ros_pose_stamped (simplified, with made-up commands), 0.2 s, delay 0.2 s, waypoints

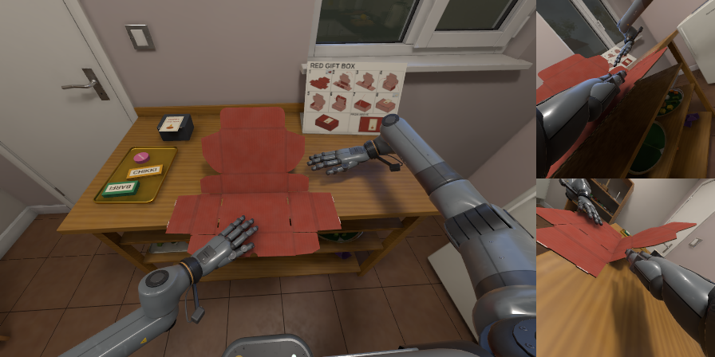R 621 -281 872, 3 31 -95, 10 95 31, 28, tips 58 103 74, 33 142 96, 6 153 101, -22 145 97. L 384 71 812, 35 -36 -86, -62 61 -50, 26, tips 59 -103 75, 33 -142 97, 6 -149 106, -22 -142 100. Base. Head -4 47. Camera 133 -5 1404, 68 -5 -73, -7 -100 0
right_pose: {position: {x: 0.6207, y: -0.2815, z: 0.8716}, orientation: {x: 0.051, y: 0.986, z: 0.156, w: 0.006}}
right_gripper: {position: 0.0280}
right_thumb: {thumb_x: 0.0580, thumb_y: 0.1029, thumb_z: 0.0740}
right_index: {index_x: 0.0333, index_y: 0.1422, index_z: 0.0961}
right_middle: {middle_x: 0.0056, middle_y: 0.1527, middle_z: 0.1012}
right_ring: {ring_x: -0.0219, ring_y: 0.1447, ring_z: 0.0970}
left_pose: {position: {x: 0.3837, y: 0.0714, z: 0.8124}, orientation: {x: -0.371, y: 0.891, z: -0.242, w: 0.094}}
left_gripper: {position: 0.0263}
left_thumb: {thumb_x: 0.0586, thumb_y: -0.1028, thumb_z: 0.0745}
left_index: {index_x: 0.0332, index_y: -0.1420, index_z: 0.0971}
left_middle: {middle_x: 0.0056, middle_y: -0.1491, middle_z: 0.1058}
left_ring: {ring_x: -0.0217, ring_y: -0.1425, ring_z: 0.0997}
base: {forward: 0.0000, left: 0.0000, turn_left: 0.000}
head: {pan: -0.071, tilt: 0.821}

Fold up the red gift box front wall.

right_pose: {position: {x: 0.5409, y: -0.2758, z: 0.9216}, orientation: {x: 0.060, y: 0.991, z: 0.122, w: 0.002}}
right_gripper: {position: 0.0282}
right_thumb: {thumb_x: 0.0581, thumb_y: 0.1029, thumb_z: 0.0740}
right_index: {index_x: 0.0333, index_y: 0.1420, index_z: 0.0965}
right_middle: {middle_x: 0.0056, middle_y: 0.1534, middle_z: 0.1009}
right_ring: {ring_x: -0.0218, ring_y: 0.1446, ring_z: 0.0970}
left_pose: {position: {x: 0.2826, y: 0.0586, z: 0.8024}, orientation: {x: -0.300, y: 0.896, z: -0.312, w: 0.100}}
left_gripper: {position: 0.0270}
left_thumb: {thumb_x: 0.0576, thumb_y: -0.1038, thumb_z: 0.0735}
left_index: {index_x: 0.0334, index_y: -0.1421, index_z: 0.0969}
left_middle: {middle_x: 0.0056, middle_y: -0.1524, middle_z: 0.1015}
left_ring: {ring_x: -0.0215, ring_y: -0.1442, ring_z: 0.0970}
base: {forward: -0.0001, left: 0.0000, turn_left: 0.000}
